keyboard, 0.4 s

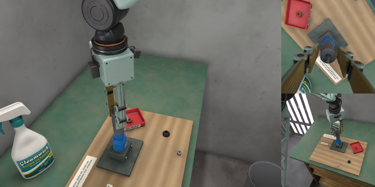R -77 502 524, 0 100 0, 44 0 -90, 51. Camera 727, 0 62 78, 100 0 0

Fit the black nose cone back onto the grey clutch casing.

> r6 q4 z3
